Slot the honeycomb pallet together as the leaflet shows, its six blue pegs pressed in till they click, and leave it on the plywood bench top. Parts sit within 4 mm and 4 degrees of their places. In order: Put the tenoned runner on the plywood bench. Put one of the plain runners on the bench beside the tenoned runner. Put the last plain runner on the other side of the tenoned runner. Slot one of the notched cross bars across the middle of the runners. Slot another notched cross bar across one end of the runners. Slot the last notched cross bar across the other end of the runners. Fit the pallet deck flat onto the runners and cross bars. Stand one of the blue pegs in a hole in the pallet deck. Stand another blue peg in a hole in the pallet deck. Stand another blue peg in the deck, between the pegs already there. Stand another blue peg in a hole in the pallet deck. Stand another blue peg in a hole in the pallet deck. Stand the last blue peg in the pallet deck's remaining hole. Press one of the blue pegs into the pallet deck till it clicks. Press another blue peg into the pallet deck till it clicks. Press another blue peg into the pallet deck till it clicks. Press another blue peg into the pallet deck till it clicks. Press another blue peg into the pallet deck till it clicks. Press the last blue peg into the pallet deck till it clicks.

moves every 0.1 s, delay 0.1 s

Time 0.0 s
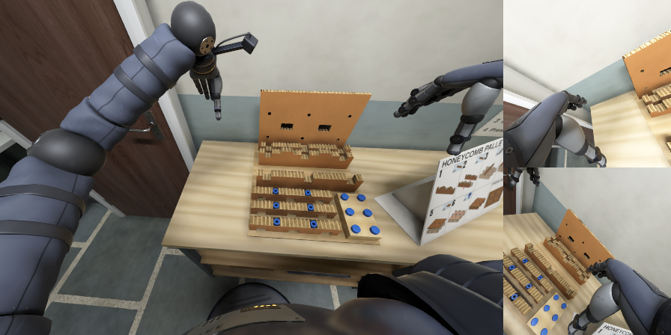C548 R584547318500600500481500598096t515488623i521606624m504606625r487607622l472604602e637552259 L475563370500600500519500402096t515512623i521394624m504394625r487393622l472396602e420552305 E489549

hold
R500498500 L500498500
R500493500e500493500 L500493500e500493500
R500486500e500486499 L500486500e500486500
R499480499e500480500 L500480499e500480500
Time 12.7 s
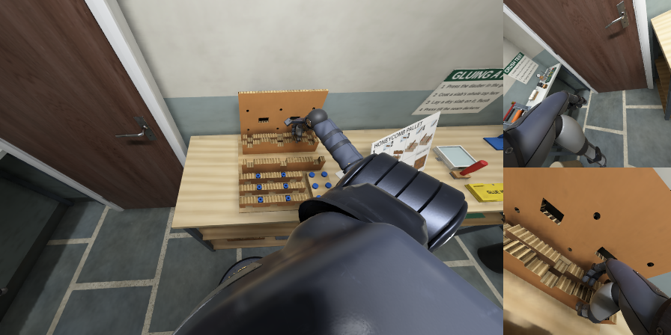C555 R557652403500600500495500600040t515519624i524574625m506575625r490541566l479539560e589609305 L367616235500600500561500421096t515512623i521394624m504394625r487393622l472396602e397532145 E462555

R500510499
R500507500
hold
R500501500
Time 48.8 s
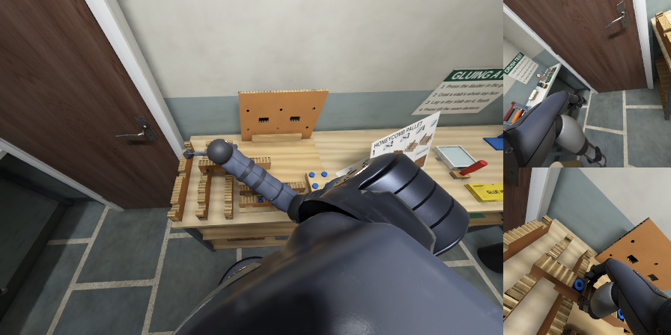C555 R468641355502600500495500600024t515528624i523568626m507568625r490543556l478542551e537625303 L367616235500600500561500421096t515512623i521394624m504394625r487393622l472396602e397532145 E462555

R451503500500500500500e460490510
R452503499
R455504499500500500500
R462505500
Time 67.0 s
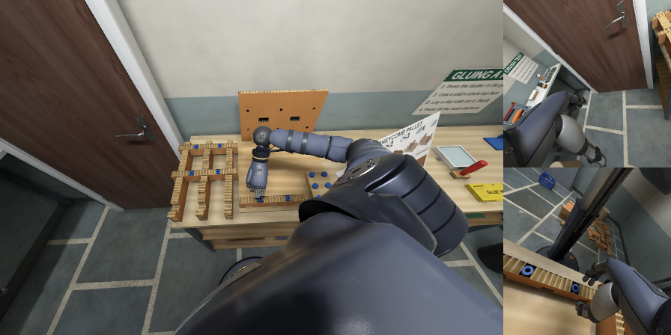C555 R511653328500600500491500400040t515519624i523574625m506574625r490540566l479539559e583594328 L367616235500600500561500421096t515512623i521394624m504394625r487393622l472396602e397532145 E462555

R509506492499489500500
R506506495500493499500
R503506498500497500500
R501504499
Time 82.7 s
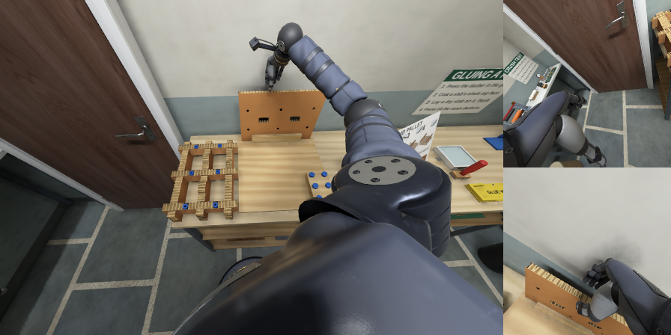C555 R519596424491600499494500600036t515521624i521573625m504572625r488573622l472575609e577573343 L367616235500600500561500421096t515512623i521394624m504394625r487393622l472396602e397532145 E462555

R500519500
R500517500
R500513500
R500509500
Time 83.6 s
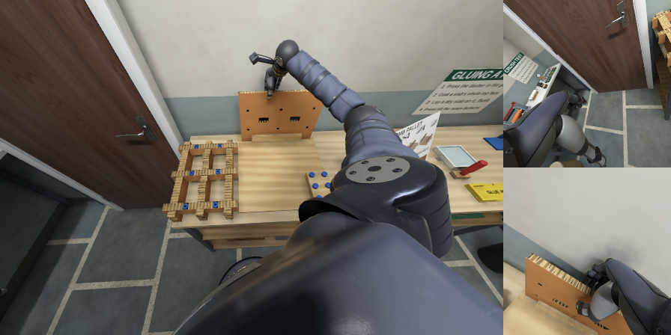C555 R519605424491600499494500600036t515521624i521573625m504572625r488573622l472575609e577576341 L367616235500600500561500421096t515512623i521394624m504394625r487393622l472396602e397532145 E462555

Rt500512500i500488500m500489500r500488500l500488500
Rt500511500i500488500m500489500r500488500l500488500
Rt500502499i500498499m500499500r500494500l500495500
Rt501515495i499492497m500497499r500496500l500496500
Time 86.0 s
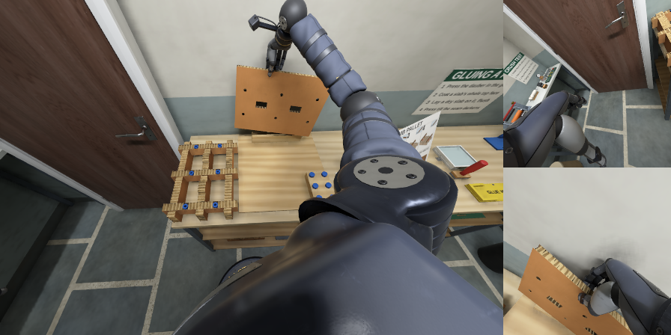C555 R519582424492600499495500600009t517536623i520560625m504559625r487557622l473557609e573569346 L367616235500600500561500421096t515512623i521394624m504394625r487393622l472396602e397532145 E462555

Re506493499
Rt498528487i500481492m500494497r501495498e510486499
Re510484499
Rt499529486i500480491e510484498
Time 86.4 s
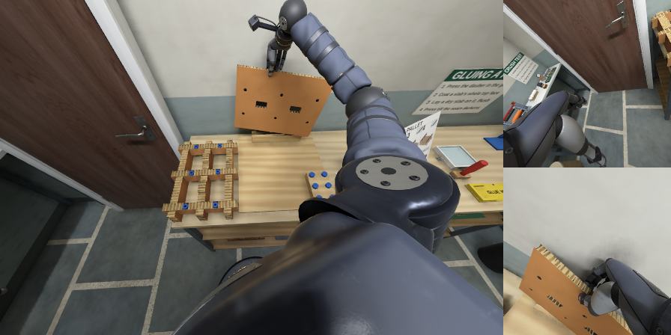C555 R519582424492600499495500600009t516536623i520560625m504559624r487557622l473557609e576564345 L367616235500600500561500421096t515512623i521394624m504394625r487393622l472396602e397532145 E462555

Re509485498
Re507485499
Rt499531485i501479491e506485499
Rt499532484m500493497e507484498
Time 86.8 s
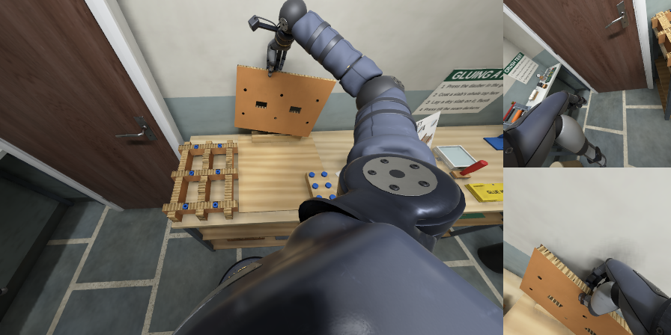C555 R519582424492600499495500600009t516536623i520560625m504559624r487557622l473557609e579558345 L367616235500600500561500421096t515512623i521394624m504394625r487393622l472396602e397532145 E462555

Re506485498
Rt499531485i497481492m500493497
hold
Rt498529486i496483492m501494497
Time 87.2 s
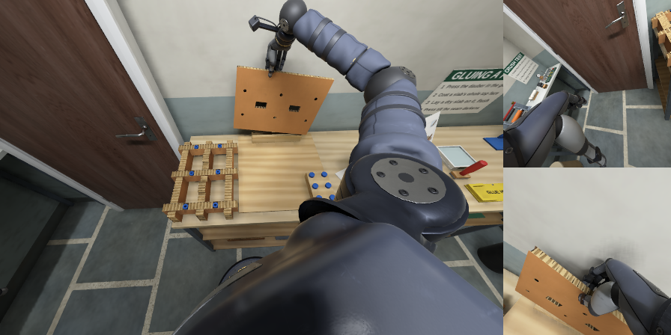C555 R519582424492600499495500600009t516535623i523559625m504559625r487558622l473557609e581554345 L367616235500600500561500421096t515512623i521394624m504394625r487393622l472396602e397532145 E462555

hold
Rt498528487
Rt499529486i500481492
R499500497499501500500t500532484i500479491m500493497r501493497
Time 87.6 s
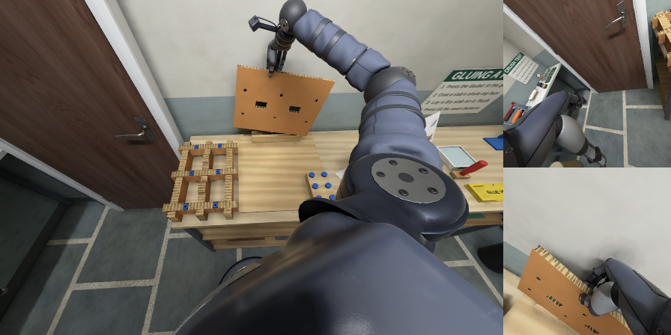C555 R519582424492600499495500600009t515536623i520560625m505559624r487558622l473557609e581554345 L367616235500600500561500421096t515512623i521394624m504394625r487393622l472396602e397532145 E462555

R497499493497503500500i500478491
R495499489494506499500t500533483i501478490
R494500488491508499500i504476489r501495498
R493502487489510500500
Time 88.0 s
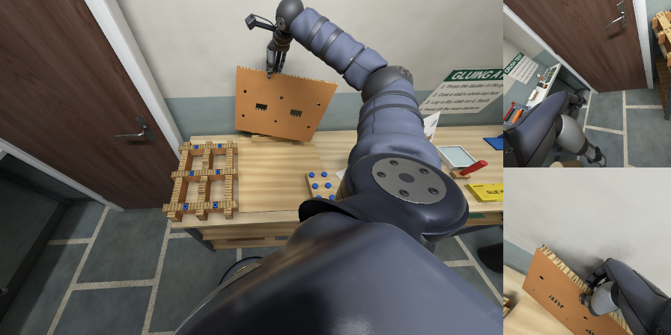C555 R517583419491599490505511599009t514536623i519560625m504559624r487557622l473557609e578554346 L367616235500600500561500421096t515512623i521394624m504394625r487393622l472396602e397532145 E462555

R493503487488511501500t501532484i500478491r501495498
R494504488487512502500
R493504488487512502500e488496505
R493505488487512502500t501531485i504477490
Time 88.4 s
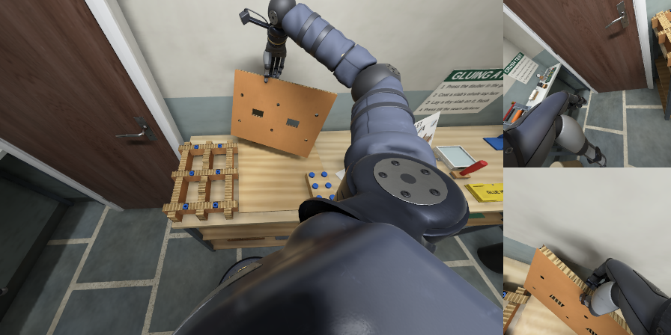C555 R514584414486596475520528594008t514536623i516560625m504559624r487556621l473557609e573553348 L367616235500600500561500421096t515512623i521394624m504394625r487393622l472396602e397532145 E462555

R494505489487513503500
R494506490487513504500t500530485i502479490r501496499
R494508490487512505500t500530486i499483492m500494497r501495498
R494509490487512506500t500529487i499485494m500495498
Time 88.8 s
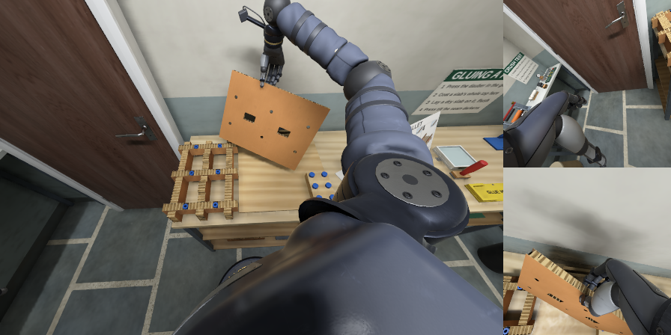C555 R511587408474588461535547581009t513534624i521558624m504559624r488559622l473557609e569554350 L367616235500600500561500421096t515512623i521394624m504394625r487393622l472396602e397532145 E462555

R494509489487513506500t502530486r500493497
R494509489488513506500
R493510489489512507500
R493512489489512508500
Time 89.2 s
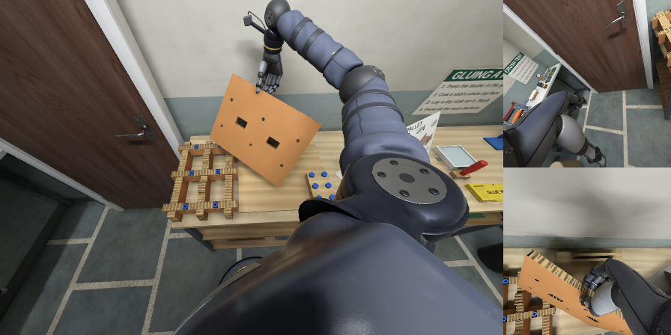C555 R507591403457577453543564564009t513534624i522558625m504559624r487559622l473557609e568557350 L367616235500600500561500421096t515512623i521394624m504394625r487393622l472396602e397532145 E462555

R493513489489513509500
R492514488489513509500
R491515487490512510500t503529487i498486494r501494498
R490517485491512510500
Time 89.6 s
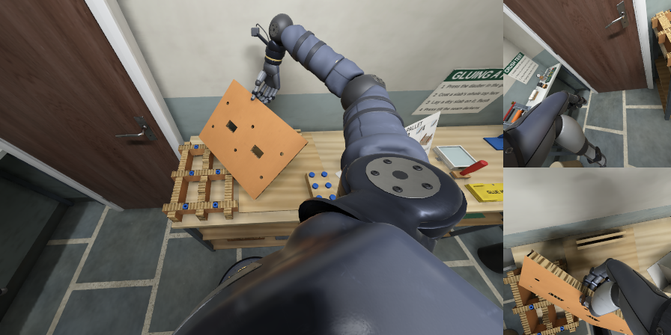C555 R502597398437561452544579544009t513534624i522558625m504559624r487559622l473557609e572562348 L367616235500600500561500421096t515512623i521394624m504394625r487393622l472396602e397532145 E462555

R490520484491513510500
R487523483491513511500i499485494
R485526482492512512500t504530487
R483531479493512512500e518510488
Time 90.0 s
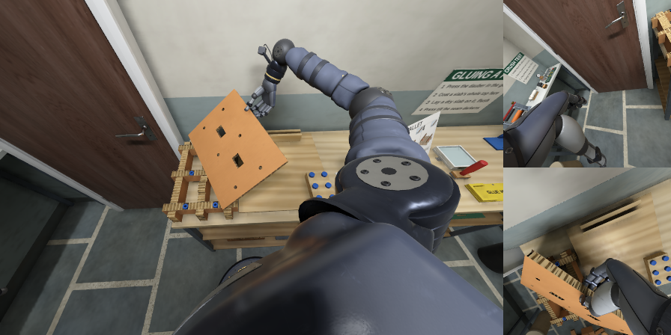C555 R496607391420544459536590525009t513534624i522558624m504559624r488559622l473557609e579568343 L367616235500600500561500421096t515512623i521394624m504394625r487393622l472396602e397532145 E462555

R481536477493512512500
R479538476493512513500
R480537477494513513500
R483532480496512512500
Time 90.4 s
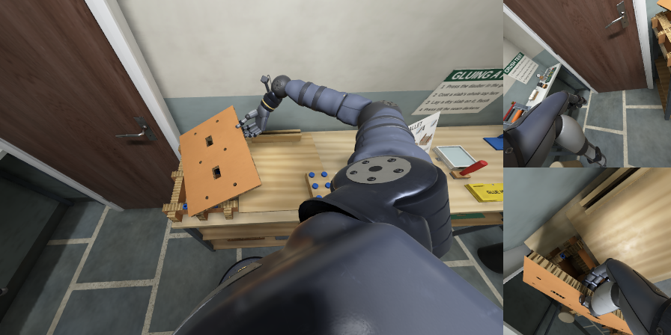C555 R486622381407524473522597510009t514534624i522558624m504559624r488559622l473557609e585573338 L367616235500600500561500421096t515512623i521394624m504394625r487393622l472396602e397532145 E462555

R486525483497511511500
R489519487497510510500t504529487i499486495m500496499r500495498
R492514491498509509500
R495510493499507507500
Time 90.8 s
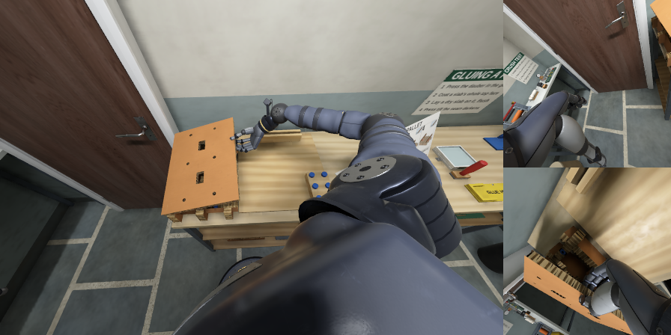C555 R481631376401509487509600504010t514534624i522558625m504559624r488558622l473557609e588578334 L367616235500600500561500421096t515512623i521394624m504394625r487393622l472396602e397532145 E462555

R497507495499505505500
R497505497499503504500t504527488i498487494r500496499
R498503497500502503500t504526489i498488495m500497499
R499502498500502502500
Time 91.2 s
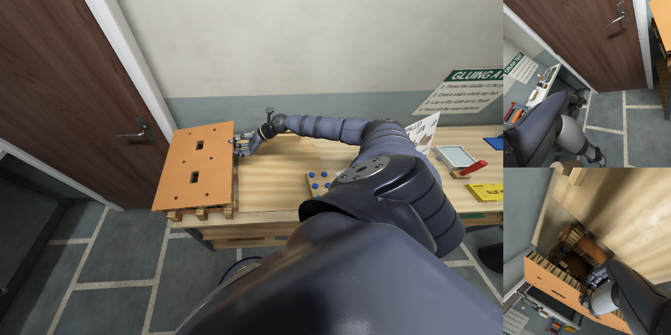C555 R480633374400503493503600503010t514534624i521558624m504559625r487558622l473557609e589580333 L367616235500600500561500421096t515512623i521394624m504394625r487393622l472396602e397532145 E462555

Rt504527488i499487495
R499500499499500501500t504528487
hold
R500500500t505530486i500485494m500496498
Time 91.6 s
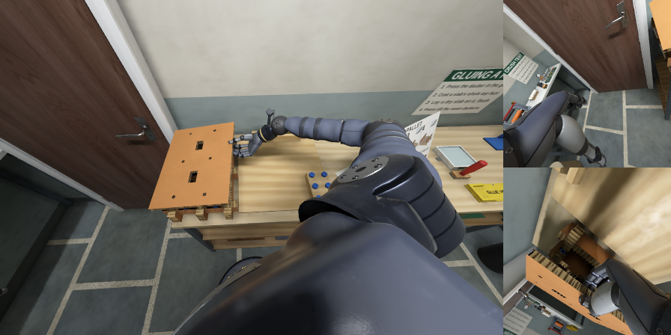C555 R479633374400502494502600503010t514534624i520558625m504559624r487558622l473557609e589580332 L367616235500600500561500421096t515512623i521394624m504394625r487393622l472396602e397532145 E462555

hold
Rt505530486
R500504500500500501500t505531486
R500510501500499501500t505532485r501496498
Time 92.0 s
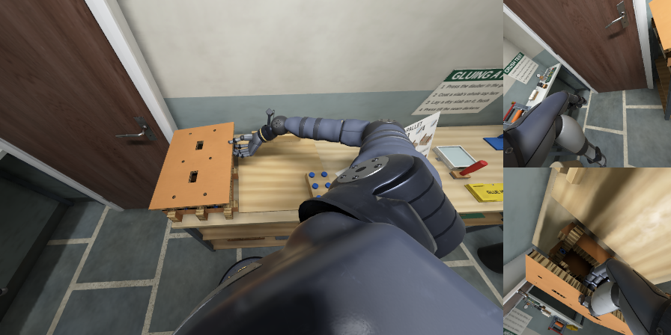C555 R479634375400502494502600503009t515534624i522558625m504559624r487558622l473557609e588581332 L367616235500600500561500421096t515512623i521394624m504394625r487393622l472396602e397532145 E462555

R501513501499498501500
R501514501
R500515502499499502500
R500515502499498502500r500497499
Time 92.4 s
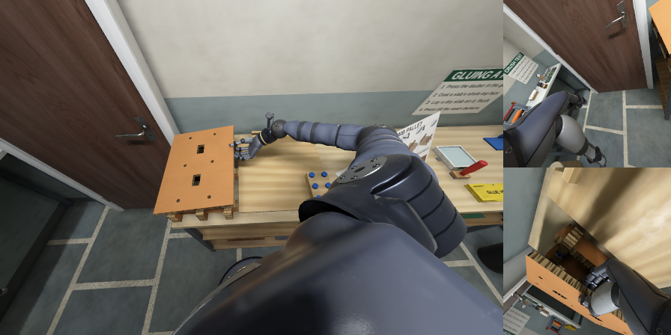C555 R480640375400501491500600502009t515534624i522558625m504559624r488558621l473557609e586586331 L367616235500600500561500421096t515512623i521394624m504394625r487393622l472396602e397532145 E462555

R501513501
R500509501
R500505500499499500500
R500502500
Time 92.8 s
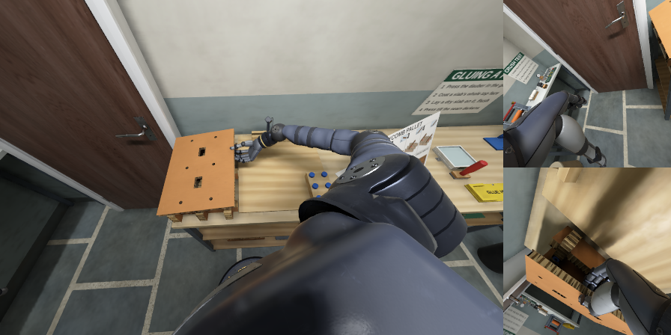C555 R480645376401500489500600501009t515534624i522558625m504559624r487558621l473557609e584589331 L367616235500600500561500421096t515512623i521394624m504394625r487393622l472396602e397532145 E462555

R500501500
hold
hold
R500499499
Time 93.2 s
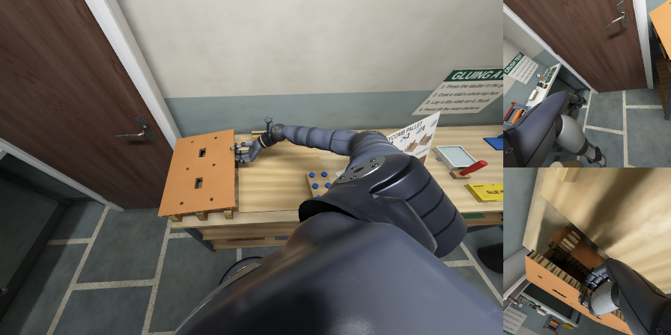C555 R480645376401500489500600501009t515534624i522558625m504559624r487558621l473557609e584589331 L367616235500600500561500421096t515512623i521394624m504394625r487393622l472396602e397532145 E462555

R501499498500502501500
R501499497499503501500
R501498498
hold
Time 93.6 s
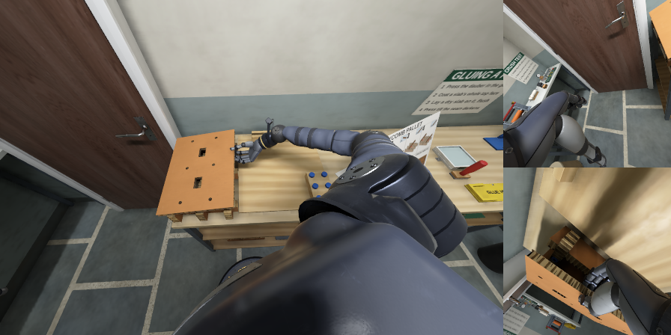C555 R480645375400500492500600500009t515534624i522558625m504559624r487558621l473557609e585589330 L367616235500600500561500421096t515512623i521394624m504394625r487393622l472396602e397532145 E462555

hold
R500500500
R500501500
R500504500500500501500
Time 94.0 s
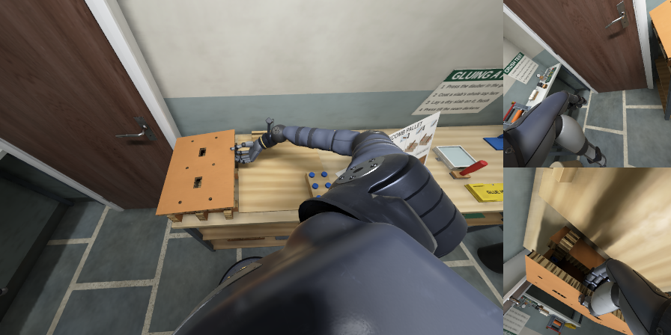C555 R480645375400500492500600500009t515534624i522558625m504559624r487558621l473557609e585589330 L367616235500600500561500421096t515512623i521394624m504394625r487393622l472396602e397532145 E462555

R501506500e498502501
R501508500500500502500t505532484i498484493m500496499r500497499
R500508500
R500508499499500502500
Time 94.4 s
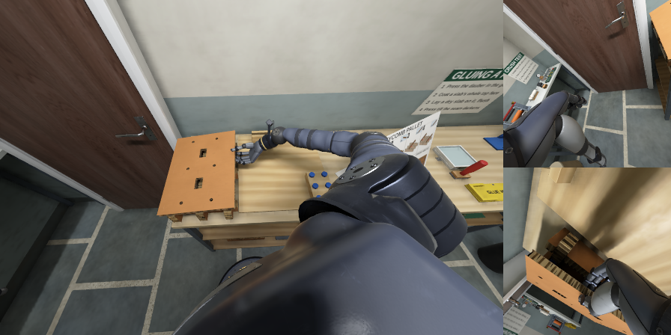C555 R480648375400498492498600500009t515534624i520559625m504559624r487558621l473557609e584590330 L367616235500600500561500421096t515512623i521394624m504394625r487393622l472396602e397532145 E462555

R501507500t505533484i500482493
R501508500
R501508500500500501500t505533483i499482492
R502506500t505532484i498483493
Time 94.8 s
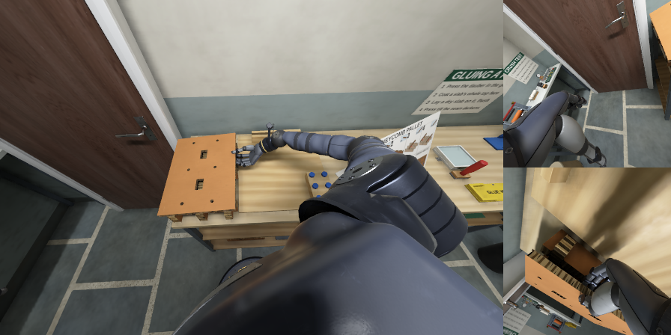C555 R481652375400497491497600500009t515535624i522559625m504559624r487559621l473557609e583593329 L367616235500600500561500421096t515512623i521394624m504394625r487393622l472396602e397532145 E462555

R503505500t505531485
R503503500
R502503500
R501504500t504530486i498484494m500496499r501497499
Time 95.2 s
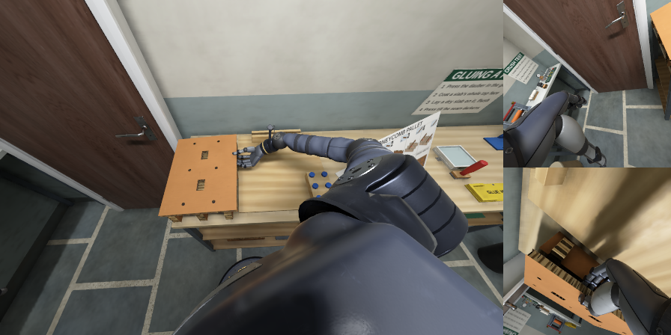C555 R482653375400497492497600500009t516535624i523558625m504559625r487559621l473557609e582594328 L367616235500600500561500421096t515512623i521394624m504394625r487393622l472396602e397532145 E462555

R501506500
R501507500t504529486i497484493
R500507499t504528487
R501507499
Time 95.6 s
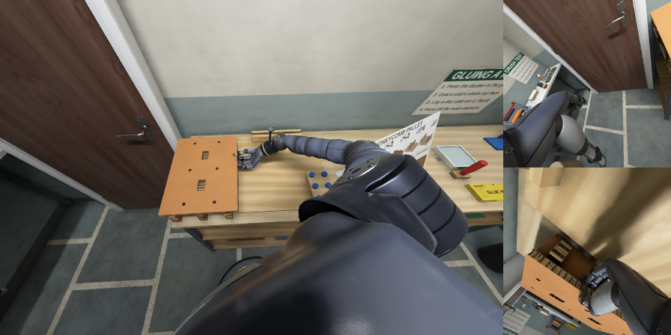C555 R482656375400497492496600500009t515535623i521559625m504560625r488559622l473557609e581596328 L367616235500600500561500421096t515512623i521394624m504394625r487393622l472396602e397532145 E462555

R501507500
hold
Rt505529486i500483492
Rt505530485i500482492m500494497
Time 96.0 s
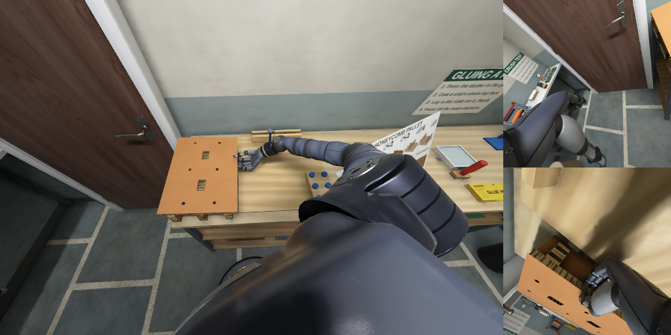C555 R482658375400496492496600500009t515536623i521559625m504560625r488560622l473557609e581597327 L367616235500600500561500421096t515512623i521394624m504394625r487393622l472396602e397532145 E462555

hold
Rt504524490i499485495m500495498r500496499
Rt501508498i499495499m500498500r500499500
Rt500499500i500501500m500501500r500501500l500501500
Rt500498500i500502500m500502500r500502500l500502500
Rt500497500i500503500m500503500r500503500l500504500
Rt500497500i500504500m500504500r500504500l500505500
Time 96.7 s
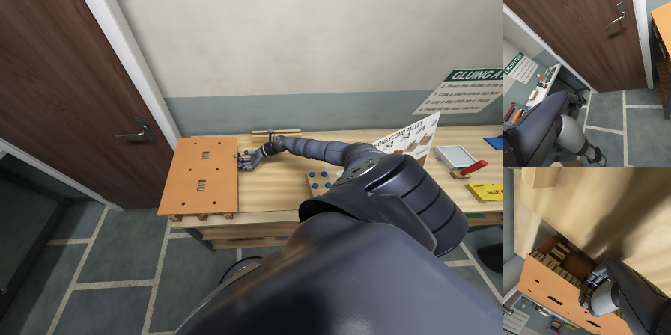C555 R482658375400496492496600500014t515533624i521562625m504562625r487562622l473558609e580597327 L367616235500600500561500421096t515512623i521394624m504394625r487393622l472396602e397532145 E462555

Rt500490500i500510500m500509500r500510499l500511501
Ri500507500l500511501
Ri500505500l500510500
Rt500497501
